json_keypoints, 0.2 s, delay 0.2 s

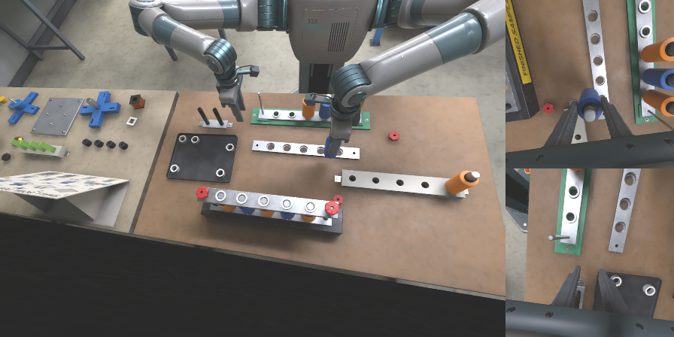R 466 -285 122, 1 1 -100, 100 1 1, 38. L 577 47 147, 0 0 -100, -100 -1 0, 47. Base. Camera 964 -33 844, -36 -21 -91, -17 97 -16
{"right": {"points": [465.6, -286.2, 242.3, 437.2, -285.3, 122.1, 495.7, -284.6, 122.5]}, "left": {"points": [576.9, 46.6, 267.4, 543.3, 46.4, 147.4, 610.5, 47.1, 147.4]}, "base": [0.0, 0.0, 0.000]}

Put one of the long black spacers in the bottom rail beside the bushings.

{"right": {"points": [440.9, -385.6, 261.9, 411.8, -385.6, 141.8, 470.2, -384.9, 141.9]}, "left": {"points": [496.4, -50.7, 268.3, 467.2, -51.3, 148.4, 524.5, -50.7, 148.1]}, "base": [-0.2, -0.1, 0.000]}
